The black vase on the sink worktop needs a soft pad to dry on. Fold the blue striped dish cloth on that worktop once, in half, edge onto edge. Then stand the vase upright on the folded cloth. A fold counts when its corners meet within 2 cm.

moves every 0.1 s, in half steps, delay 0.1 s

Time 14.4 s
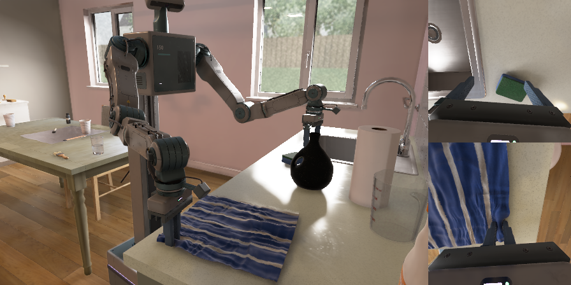C515 R475603400500600500454500411013e430546479 L605583550500600500437500422110e538557605

R498500502500500500497
R499498504498500500500
R499488508494500501500
R503472516488500500500
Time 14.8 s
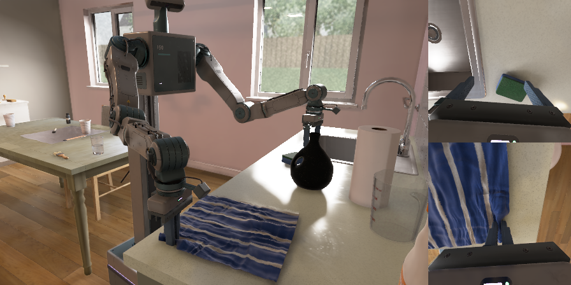C515 R475603400500600500454500411008e430546479 L605583550500600500437500422110e538557605

R510448533479498498497
R516426552471498497500
R521416571465496496505
R527416582461496499500
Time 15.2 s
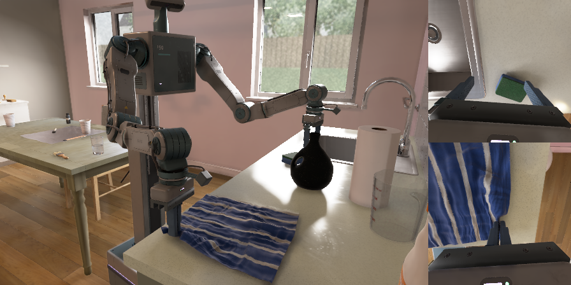C515 R477598403501600491455492411002e425554483 L605584550500600500437500422110e538558605

R531422592460496501500
R534430595460496505500 L500498502
R537442601461496511500
R537454603462498515500
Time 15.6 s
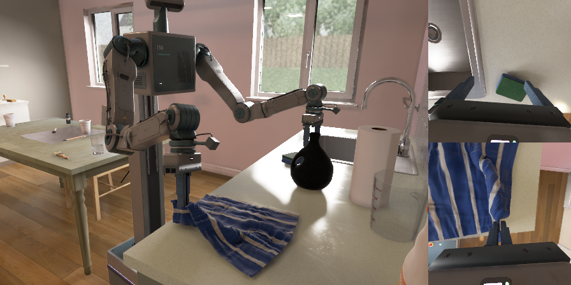C515 R481586416501595470457473414005e420565493 L605583550500600500437500422110e538557605

R536476605466502523500
R535492601468504524500
R528504586474504523500
R520506565479504520500
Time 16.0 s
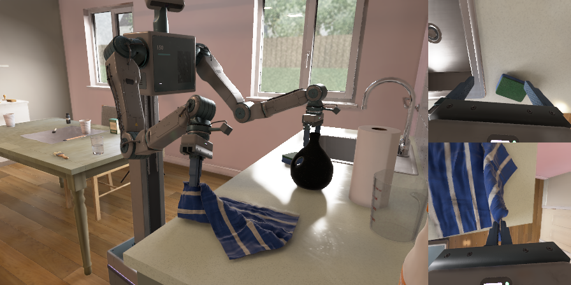C515 R487581432492587452461453421005e429575509 L605583550500600500437500422110e538557604

R511504539
R504502520
hold
hold
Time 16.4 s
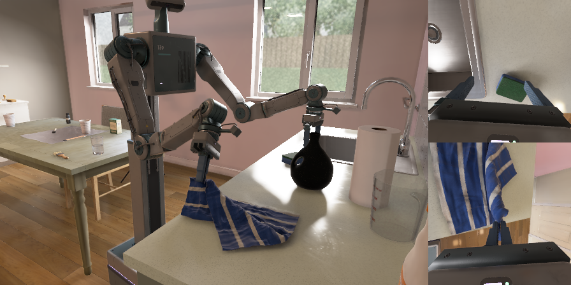C515 R490582440484582445464443426005e436579521 L605584550500600500437500422110e538557604

hold
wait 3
R498498500
R498498498
hold
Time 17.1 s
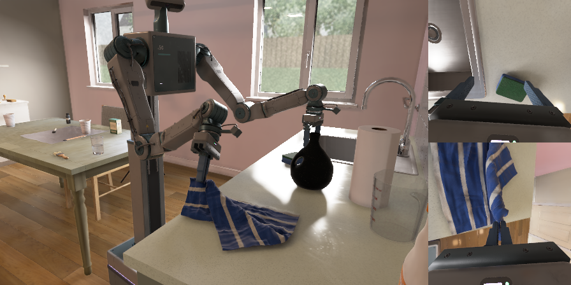C515 R490582440484582445464443426005e436579522 L605583550500600500437500422110e538557605

hold
hold
hold
R502504512496502503500
R508514523493504507500
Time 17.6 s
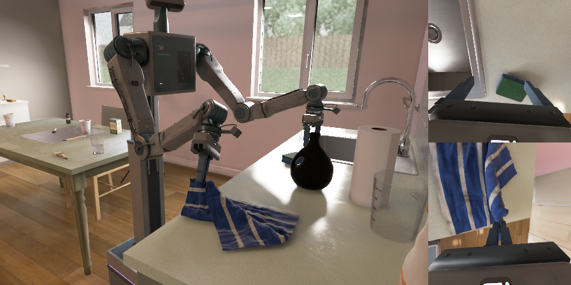C515 R490582440484582445464443426005e436579521 L605583550500600500437500422110e538557604

R518530543488508512500
R527540558485510517500
R528550566485510519500
R526554562485508517500
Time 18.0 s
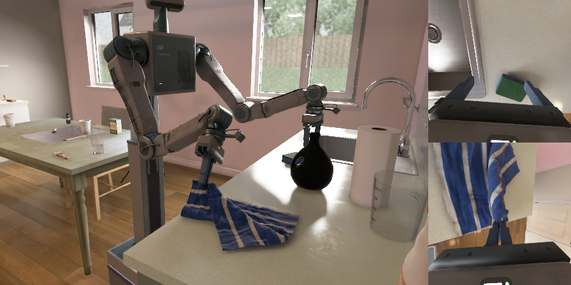C515 R492586445478578442465438430005e440580529 L605583550500600500437500422110e538557604

R520554551488506512500
R513550536491504508500
R506540523
R503530514
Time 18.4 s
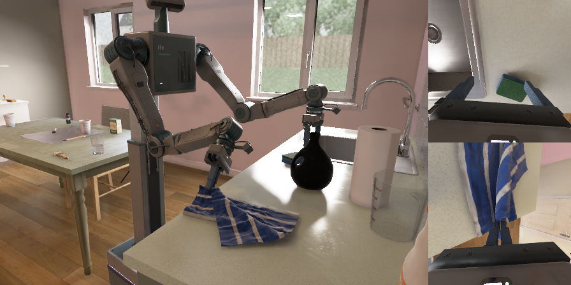C515 R496596454469571437468430437005e445582543 L605584550500600500437500422110e538557604

hold
hold
hold
hold
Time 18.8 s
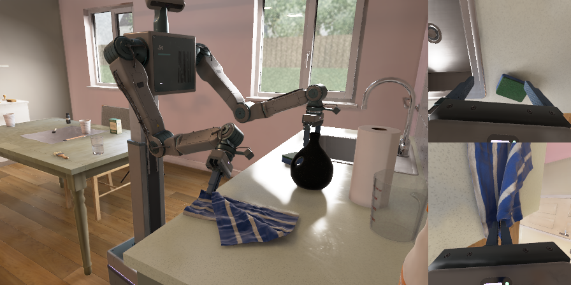C515 R497599455468571437468429437005e445582544 L605584550500600500437500422110e538557604

R498496500500500500519
hold
R498494500
hold
hold
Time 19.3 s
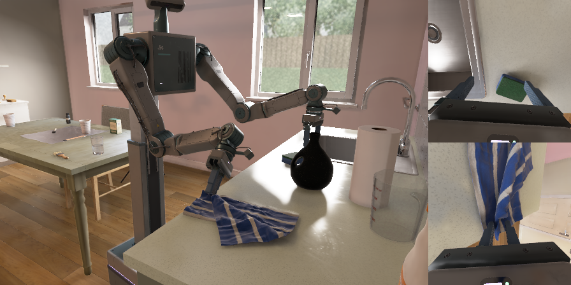C515 R497599455468571437468429437024e445582544 L605584550500600500437500422110e538557604

hold
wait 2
R502490510
R507482517500500500503
R515470524502502500500
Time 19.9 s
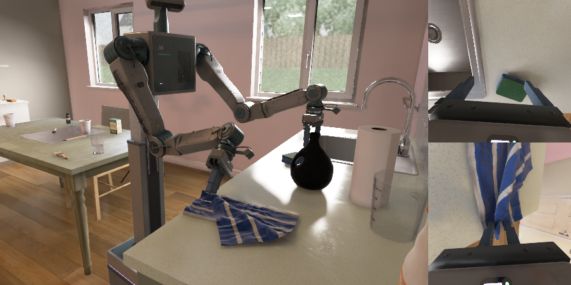C515 R497598455468571437468429437024e445582544 L605584550500600500437500422110e538557604

R520460521506506497505
R519454494513514492500
R517454462519522484500
R514460430525530479500
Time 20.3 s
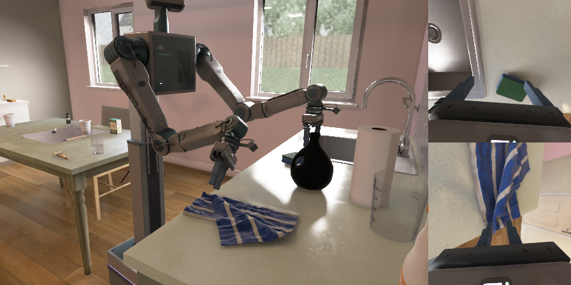C515 R500592456467575442462434436029e450579541 L605583551500600500437500422110e538557604

R510466413528534475504
R509470403527536471500
R507474403525536469500
R507478405524538467500
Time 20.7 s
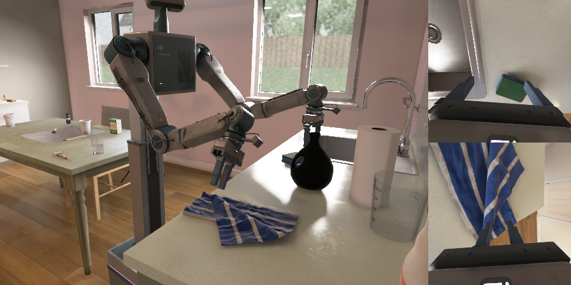C515 R502588444469585458444448436033e452572524 L605584550500600500437500422110e538557604

R507484405522538465504
R507494405520538466500
R507502405518538464500
R507510405516538465500
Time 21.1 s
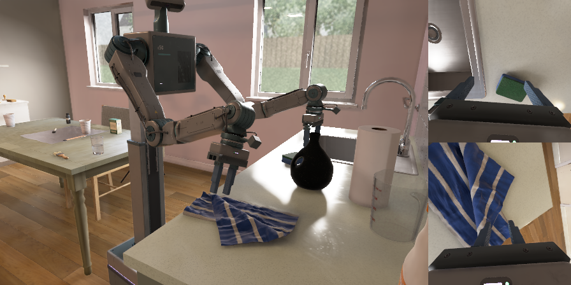C515 R504586428478594474424467444037e452561504 L605583550500600500437500422110e538557605

R507514407512538463500
R508518409509538462500
R508522413508536464500
R507520428504530469500
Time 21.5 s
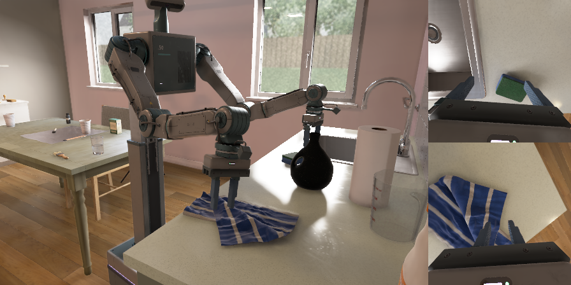C515 R505589414492598484409487460037e450549491 L605583550500600500437500422110e538557605

R506516444504522475500
R504510467
R501502486499506492500
hold
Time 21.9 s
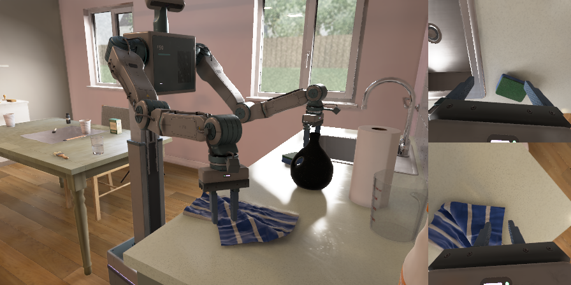C515 R506592404504599487404500472037e449541484 L605583550500600500437500422110e538558605

hold
hold
R498498502500500500500
hold
hold
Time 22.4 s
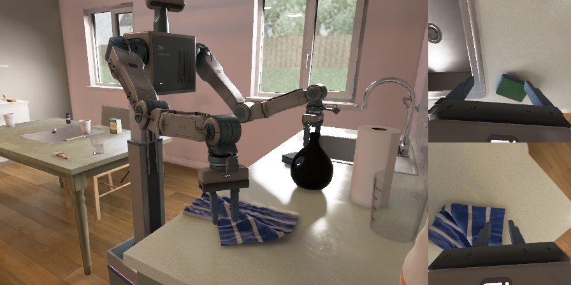C515 R506592404504599486404500472037e449541484 L605583550500600500437500422110e538557605

R499496504
hold
hold
R499512504
R499530504
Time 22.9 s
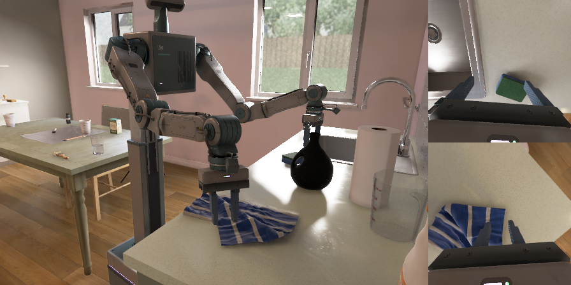C515 R506593404504599487404500472037e449541484 L605583550500600500437500422110e538557605

R499548504500502500500
R499554504
R499548504
R499534506500500500497
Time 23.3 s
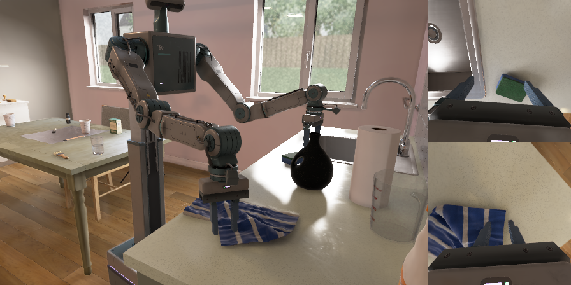C515 R506600404504599487404500473037e449541484 L605583550500600500437500422110e538557605

R501518506500500500497
R503506506500500500497
R505500505500500500497
R507500507
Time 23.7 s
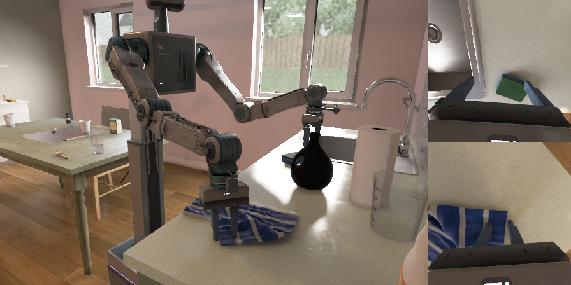C515 R507603404504599487404500473031e450540484 L605583550500600500437500422110e538557605

R512500508500500500497
R512500508
R512500508500500500497
R510500508
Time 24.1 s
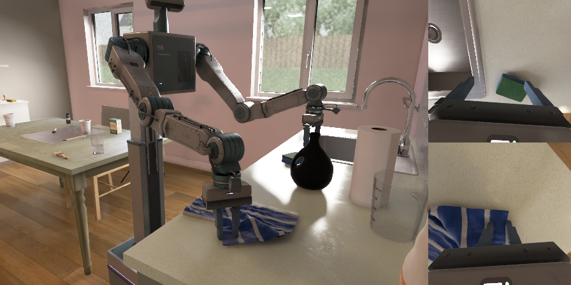C515 R508603405504599487404500473025e452539485 L605583550500600500437500422110e538557604

R507500507500500500497
hold
R501500506500500500497
hold
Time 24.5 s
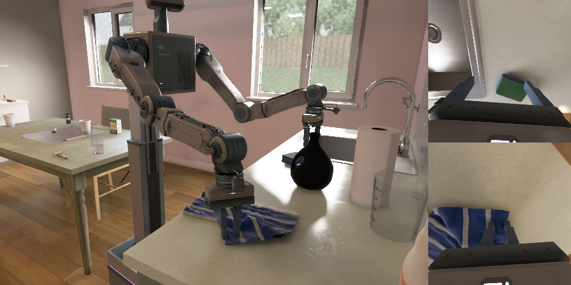C515 R510603405504599487404500473019e453537485 L605583550500600500437500422110e538557604

R499500504500500500497
hold
R497500505500500500497
hold
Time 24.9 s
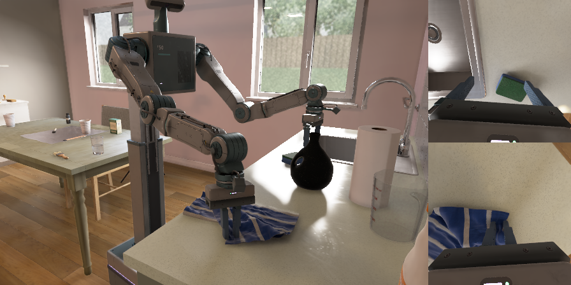C515 R510603405504599487404500473013e453537485 L605583550500600500437500422110e538557605

R496500503500500500497
hold
R496500503500500500497
hold
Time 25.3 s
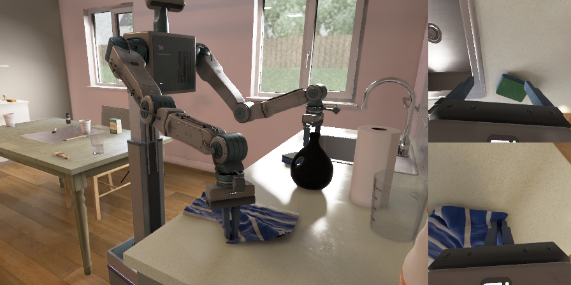C515 R510603405504599487404500473003e453537485 L605583550500600500437500422110e538557605

R497498505498500502504
R499490506499496504500
R506478511498488509500
R517458517495478515500
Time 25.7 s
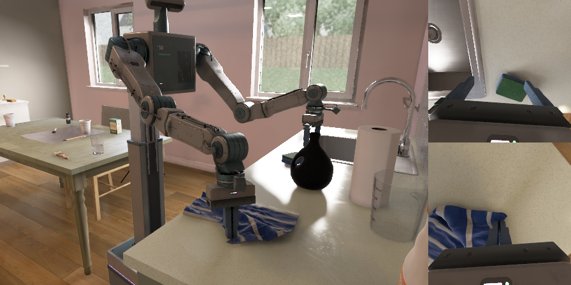C515 R510603405503599487404499472003e454537485 L605583550500600500437500422110e538557605

R529440525490468522500
R538432532487462527500
R545432536485460529500
R550440540483460530500
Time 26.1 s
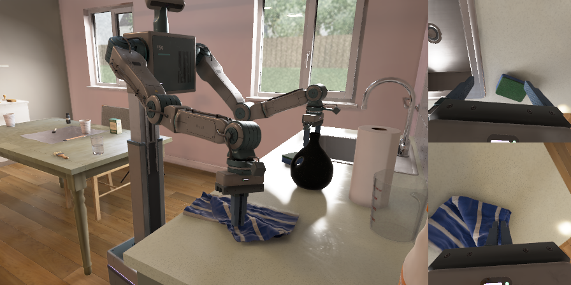C515 R515595408495598481411487457005e458537487 L605583550500600500437500422110e538557604

R552446539483460530500
R552454539481458528500
R554456539478458526500
R552466539476458525500
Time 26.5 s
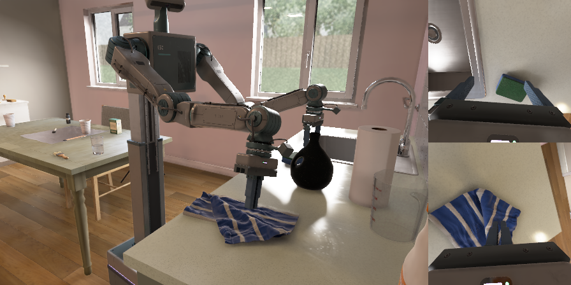C515 R524587414485594470426469440005e466536494 L605584550500600500437500422110e538557605

R552478539476458523500
R550492538475458521500
R547502536475460521500
R540504531479466516500
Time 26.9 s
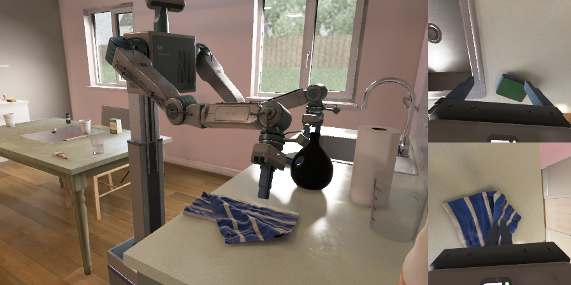C515 R532584420482587454446452431005e471539502 L605583550500600500437500422110e538558605

R531504525482474511500
hold
R508500509
hold
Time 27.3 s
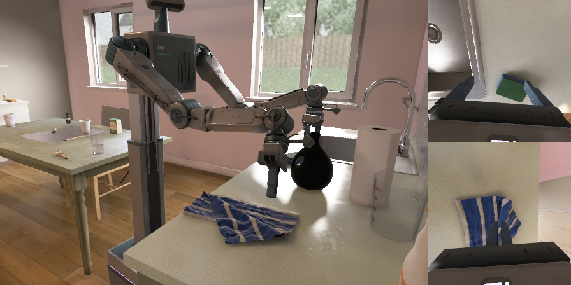C515 R537585423484581444459443429005e473544509 L605584550500600500437500422110e538558605

hold
hold
hold
R492494499504504499500
R483492495508510497508
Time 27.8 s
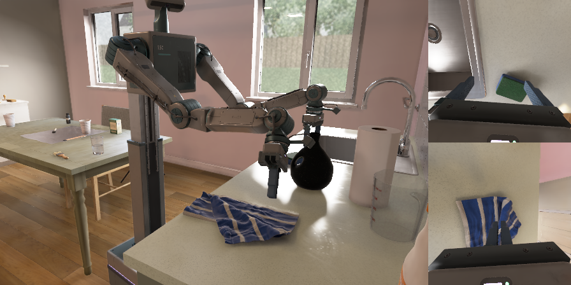C515 R537586423484581444459443429005e473544509 L605584550500600500437500422110e538558605

R471488487513520492500
R460488483516528489514
R453488478519536484500
R449490477521538482506
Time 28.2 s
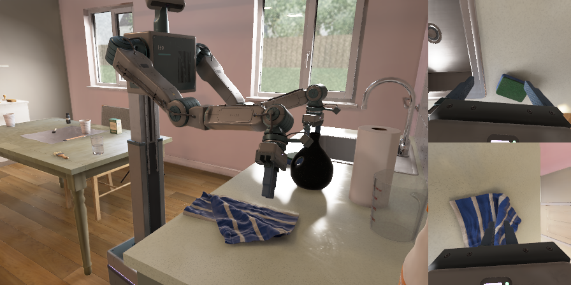C515 R534584421482585451450449430019e473542506 L605584550500600500437500422110e538557605

R447492475521540480500
R447494475521540480505
R447498475520540478500
R447502475518540476504
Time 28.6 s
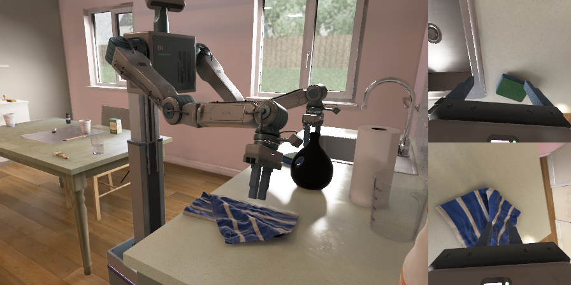C515 R526584417482592465431463438030e469538499 L605583550500600500437500422110e538558605

R445510476518540476500
R447514477516540475503
R447518475516540475500
R447522475513540473500
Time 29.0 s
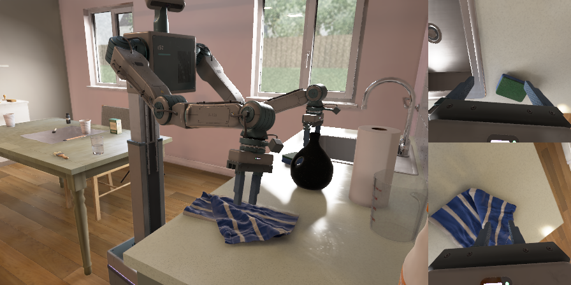C515 R517586412489597479413480455037e460538491 L605583550500600500437500422110e538558605

R449524477511540474500
R449526479509538474500
R458524481506530479500
R469516487505524483500
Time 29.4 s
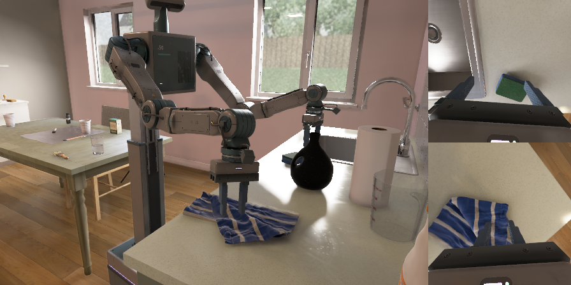C515 R510590409498599485404494471037e454541488 L605583550500600500437500422110e538558605

R480510493
hold
hold
hold
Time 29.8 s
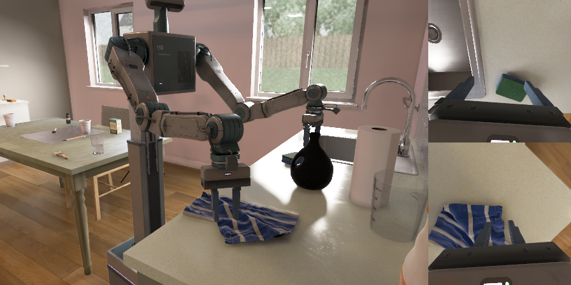C515 R507592407503599487402500479037e449543486 L605583550500600500437500422110e538557605

R499496504
hold
R499498504
R499514504
R501530504
R501548504500502500500
R501556504
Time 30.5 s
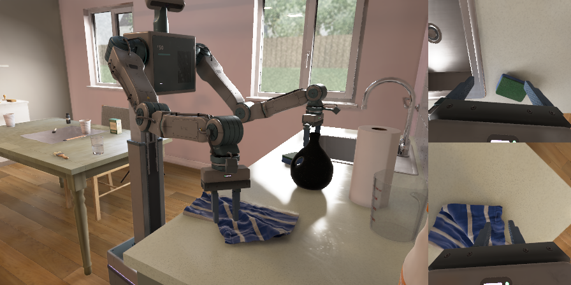C515 R507594407503599487402500479037e449543486 L605583550500600500437500422110e538557604

R501548504
R499536504498500498495
R501518504
R501508504
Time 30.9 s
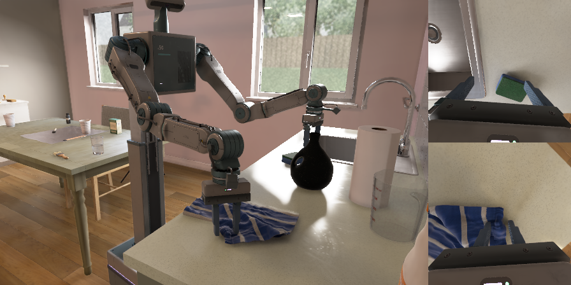C515 R507602407503599487402500480037e450543487 L605584550500600500437500422110e538557605

R505500505500500500500
R509500504
R511500506500500502495
R513500506
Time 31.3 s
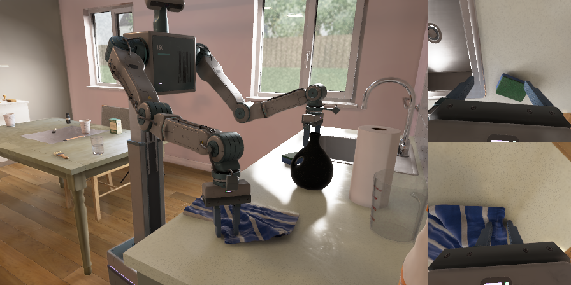C515 R508603407503599486402500480032e450543487 L605583550500600500437500422110e538557605

R513500506500500500495
R511500506
R509500506500500500495
hold
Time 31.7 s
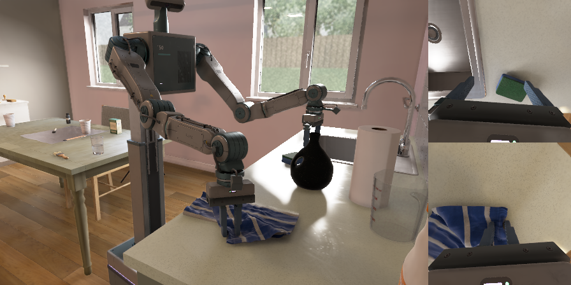C515 R510603408503599486402500480022e452541487 L605583550500600500437500422110e538557605

R501500506500500500495
hold
R499500504500500500497
hold
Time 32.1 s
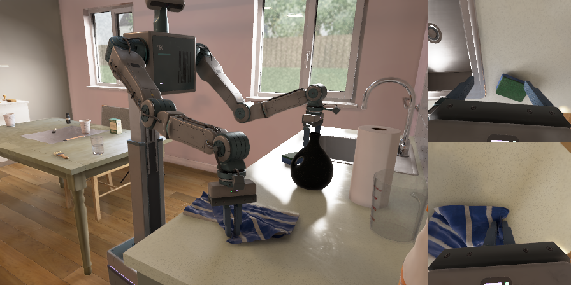C515 R511603408503599486402500480012e453541487 L605583550500600500437500422110e538557605

R498500502500500502497
hold
R496500503500500500504
R496500503500500500500
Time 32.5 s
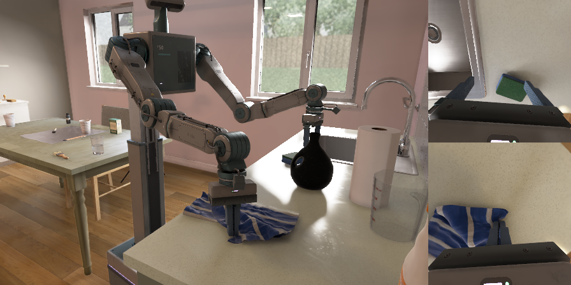C515 R511603408503599486402500480003e454540487 L605583550500600500437500422110e538557605

hold
hold
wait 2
R501490506499494504500
R505480507498488509500
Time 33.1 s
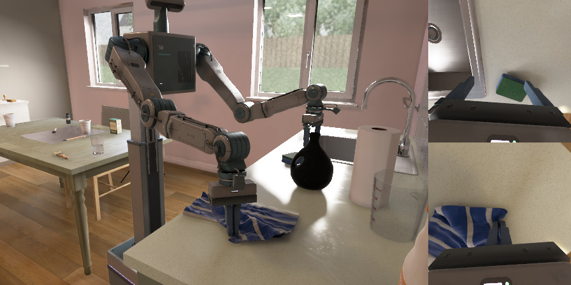C515 R511603408503599486402500480004e453540487 L605583550500600500437500422110e538557604

R510468510496482513500
R512462510496482513500
R508470511
hold
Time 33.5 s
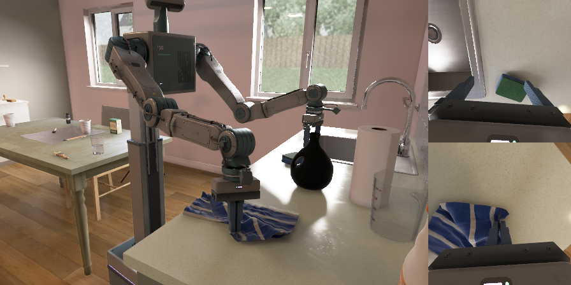C515 R513600409499599485404495473004e456539487 L605583550500600500437500422110e538557604

hold
hold
R496496503
hold
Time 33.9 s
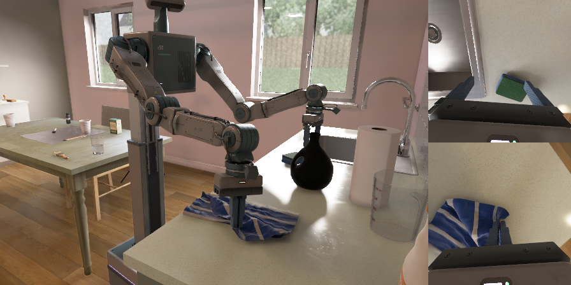C515 R514598409497599485405493470004e457538488 L605583550500600500437500422110e538557605

R499494504498498502500
R503490508499494504500
R510482510497488507500
R519470517494480513500
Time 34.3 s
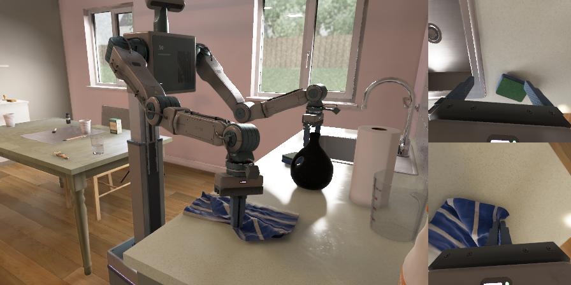C515 R514598410496599484406491468004e458538488 L605583550500600500437500422110e538557605

R531460523491472518500
R538452528488466523500
R542452531486462525500
R542456531484462525500
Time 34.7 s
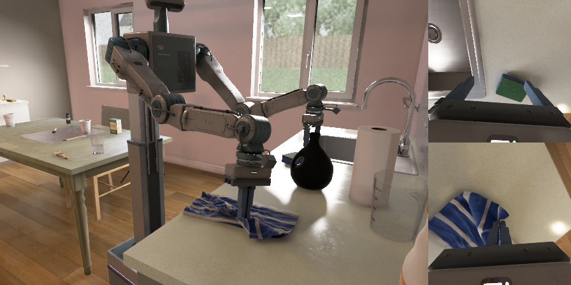C515 R519593412490597479412481455004e461537490 L605583550500600500437500422110e538557605

R545460532484460525500
R544464531482460526500
R544468531482460524500
R544476531480460522500
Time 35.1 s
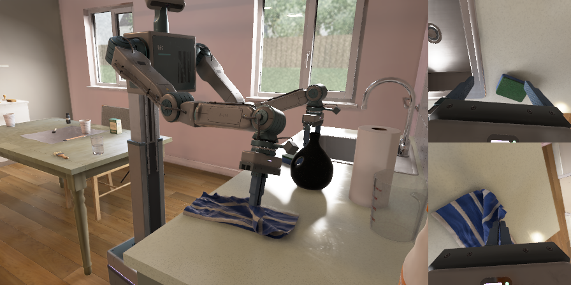C515 R527586417482592466430463439004e469536498 L605583550500600500437500422110e538557605

R544488531479460520500
R542496531477462518500
R540502529479464516500
R533504524480470514500
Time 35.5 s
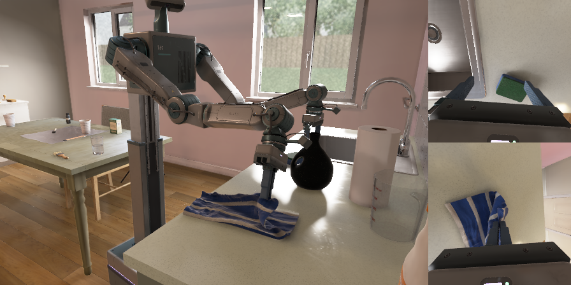C515 R533585421481586453446451431004e472539503 L605583550500600500437500422110e538558605

R524502518486476511500
R512502512491486506500
R505498505
hold
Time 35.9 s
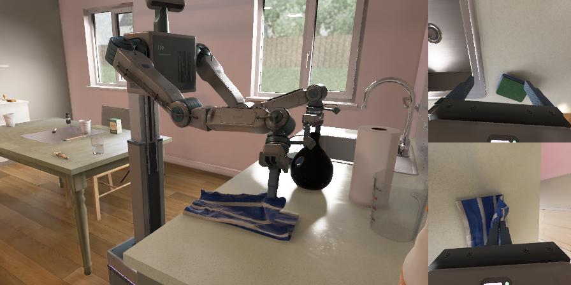C515 R538586424483581445458443430004e474542509 L605584550500600500437500422110e538558605

hold
hold
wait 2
R494496503
hold
